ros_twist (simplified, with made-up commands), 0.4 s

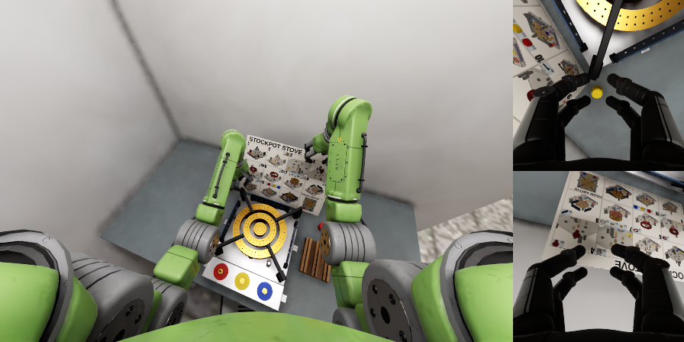R 530 -230 317, 27 -2 -96, 7 100 0, 34, tips 18 -25 146, 18 25 146, -18 25 146, -18 -25 146. L 506 77 162, -1 0 -100, -66 75 1, 22, tips 19 19 147, 18 -19 146, -18 -19 146, -18 19 147. Base. Head 0 55. Camera 104 -1 835, 57 0 -82, 0 -100 0

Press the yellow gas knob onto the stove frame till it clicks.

right_twist: {linear: {x: 0.001, y: 0.001, z: 0.000}, angular: {x: 0.00, y: 0.00, z: 0.00}}
right_gripper: {position: 0.034}
right_thumb: {thumb_x: 0.000, thumb_y: 0.000, thumb_z: 0.000}
right_index: {index_x: 0.000, index_y: 0.000, index_z: 0.000}
right_middle: {middle_x: 0.000, middle_y: 0.000, middle_z: 0.000}
right_ring: {ring_x: 0.000, ring_y: 0.000, ring_z: 0.000}
left_twist: {linear: {x: 0.130, y: 0.115, z: -0.130}, angular: {x: 0.02, y: -0.02, z: 1.60}}
left_gripper: {position: 0.022}
left_thumb: {thumb_x: 0.000, thumb_y: 0.000, thumb_z: 0.000}
left_index: {index_x: 0.000, index_y: 0.000, index_z: 0.000}
left_middle: {middle_x: 0.000, middle_y: 0.000, middle_z: 0.000}
left_ring: {ring_x: 0.000, ring_y: 0.000, ring_z: 0.000}
cmd_vel: {linear: {x: 0.000, y: 0.000}, angular: {z: 0.000}}
head: {pan: 0.00, tilt: 0.00}
